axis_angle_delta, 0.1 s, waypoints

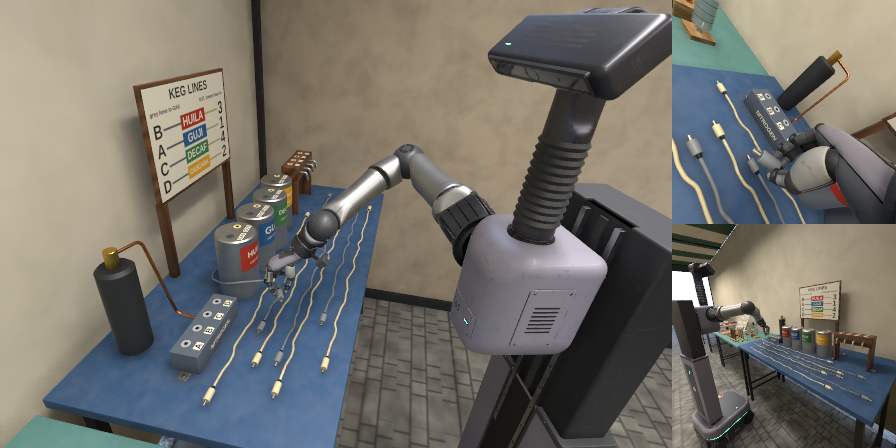R 459 -251 135, 4 9 -100, 100 1 4, 9, tips 12 28 105, 20 51 106, 5 50 106, -9 36 47. Base. Camera 401 473 726, -9 -87 -48, -100 7 5

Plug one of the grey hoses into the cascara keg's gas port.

position: 0.4 -0.2 -0.2; rotation: 0.19 0.64 -0.75 0.8; gripper: 0.0; thumb: 0.3 1.8 -0.7; index: -0.1 -0.9 -0.3; middle: 0.0 -0.8 -0.4; ring: 0.0 -0.1 0.1
base: -0.9 0.3 0.0
